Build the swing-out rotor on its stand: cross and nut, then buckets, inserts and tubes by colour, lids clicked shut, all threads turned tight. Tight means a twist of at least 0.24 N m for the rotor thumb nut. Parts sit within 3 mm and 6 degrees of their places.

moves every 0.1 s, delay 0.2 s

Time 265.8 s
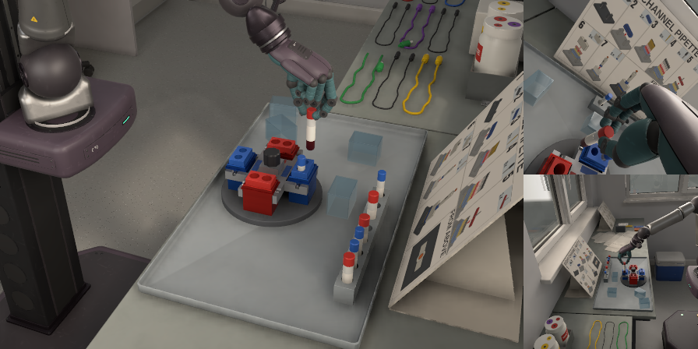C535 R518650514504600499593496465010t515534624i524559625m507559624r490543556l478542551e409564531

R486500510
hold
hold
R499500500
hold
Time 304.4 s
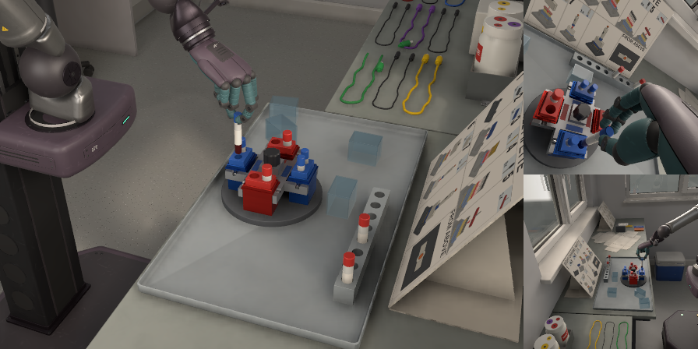C535 R489651509505600497581494442006t515537624i524558625m506558625r490543555l478541551e380568520

R500523500
R500529501
R500532500
R499529500
R499524500
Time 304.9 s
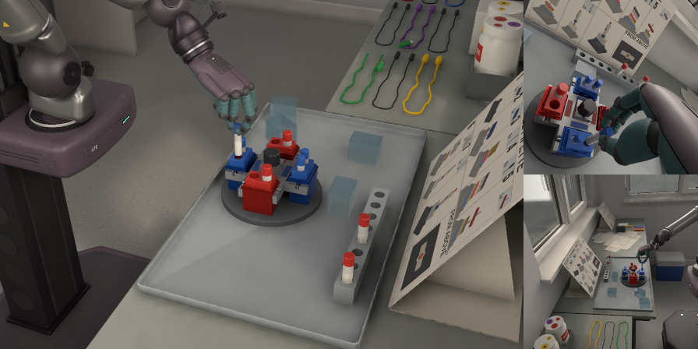C535 R489659509506600496581493442006t515537624i524558625m506558625r490543555l478541551e386565527

R499515500
R499508500
hold
hold
hold
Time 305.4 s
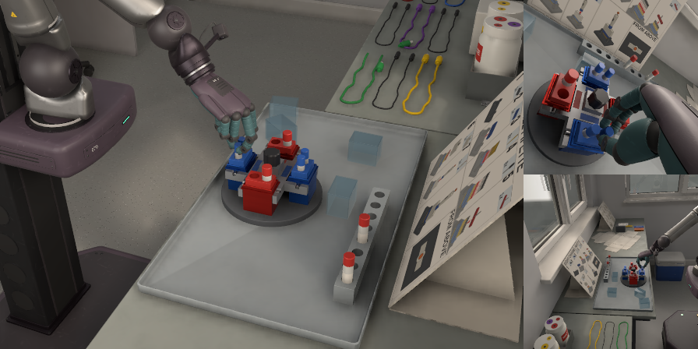C535 R489667509506600496581493442006t515537624i524558625m506558625r490543555l478541551e392563533

hold
hold
hold
R499501499
Rt500508498m500495498
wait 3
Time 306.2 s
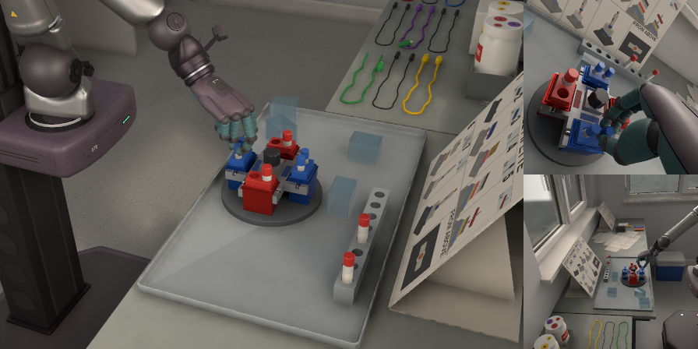C535 R489667509506600496581493442006t515536624i523558625m506558625r490543555l478541551e392563533

Rt500507498i500497499m500496498
Rt500502500i500499500m500499500
Rt500499500i500501500m500501500
Rt500497500i500503500m500503500
Rt500495500i500505500m500505500
Rt500482500i501518500m500518500r500498504l500500503
Rt500483500i500516500l500499503
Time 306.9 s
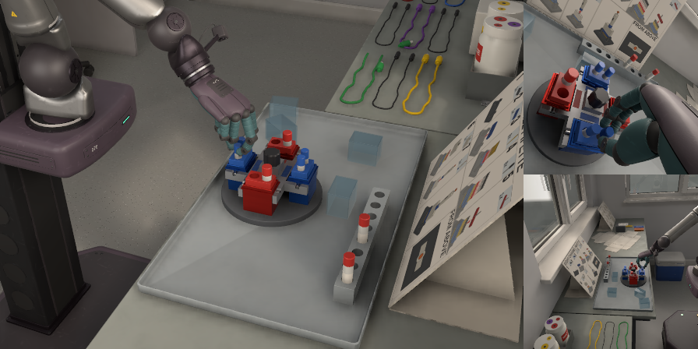C535 R489667509506600496581493442012t515533624i524560625m507561625r490543555l478541551e393563533

Rm500512500r500498507l501498506
Rt500495500i499504500l500499504
Rt500499500r500500502l500500503
Rr500500502l500500502
Rr500500502
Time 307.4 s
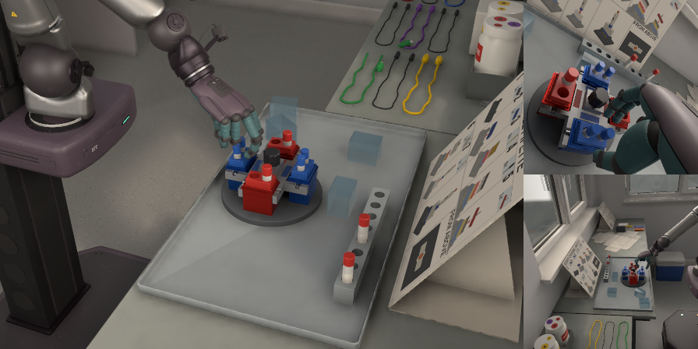C535 R489667509506600496581493442045t515517624i524577625m507577625r490541563l478540557e393563533

R500498500
R500491500r500500502l501500501
R501483498
R504476492501504500500r500499501
R509474484501507501500r500499501
R516481474501511501500e509504483
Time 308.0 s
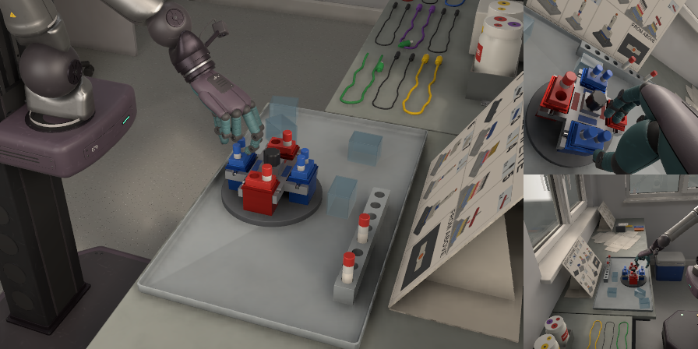C535 R489663508506600496581493441045t515517624i523577625m507577625r490541565l479540559e390563531

R522491466501512501500e522506475
R528498458501514501500l500499501e531511464
R533502450501516501500e536516455
R535504445500518501500e540522451
R537506442500519501500
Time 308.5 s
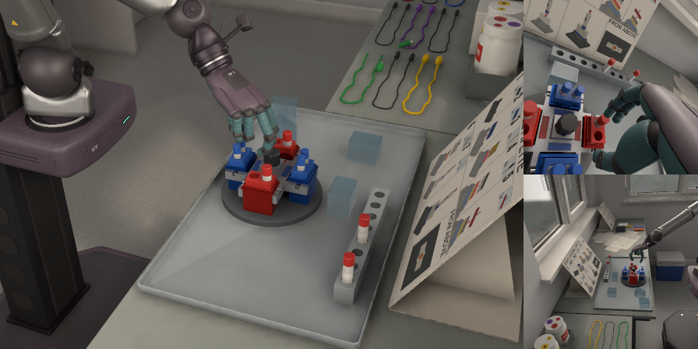C535 R498658494504600497569496428045t515517624i523577625m507577625r490540566l479539560e397567519

R537506442500519501500
R537506442501519501500
R537505442501519501500e545532466
R537504442501519500500e545535470
R537504441500519500500e547538474
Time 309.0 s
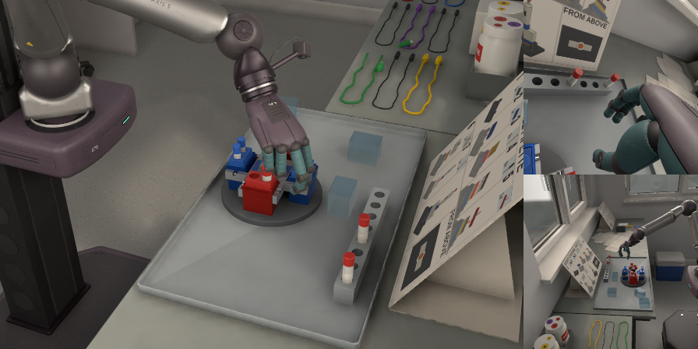C535 R514661470501600499548498412045t515517624i523577625m507577625r490540566l479539560e414578501

R537504442500519500500e549541479
R535504445500518500500
R531504450500516500500
R524506461500513500500
R515510475
